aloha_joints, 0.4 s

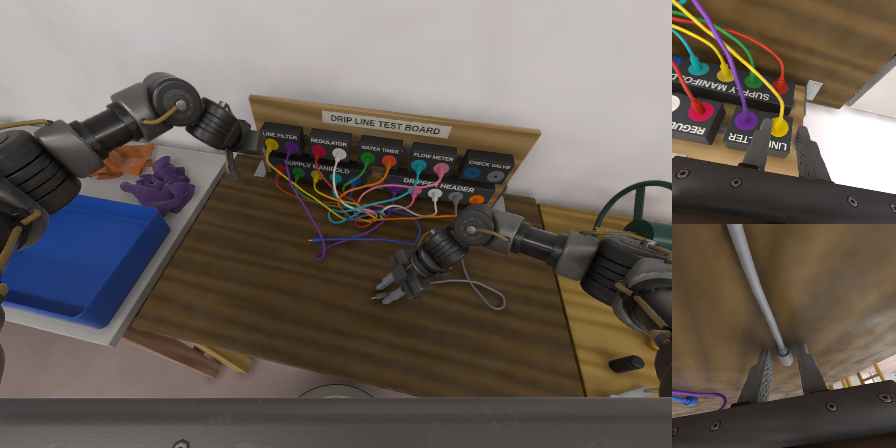R joints 49 36 -79 92 -58 -2 26, 412 -126 16, -17 55 -82, -95 -30 0, 29. L joints 75 31 -77 80 -59 -32 112, 720 211 219, 58 -12 -80, 21 98 0, 28. Torso joints 856. Base. Head 0 54. Camera 123 -1 722, 58 0 -81, 0 -100 0
[1.316, 0.539, -1.339, 1.396, -1.032, -0.556, 1.959, 0.25, 0.859, 0.625, -1.381, 1.614, -1.016, -0.031, 0.462, 0.26, 0.856, 0.000, 0.000, 0.000, -0.001, 0.948]

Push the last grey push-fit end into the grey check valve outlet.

[1.316, 0.539, -1.339, 1.396, -1.032, -0.556, 1.959, 0.25, 0.859, 0.625, -1.381, 1.614, -1.016, -0.030, 0.461, 0.00, 0.856, 0.000, 0.000, 0.000, -0.001, 0.947]
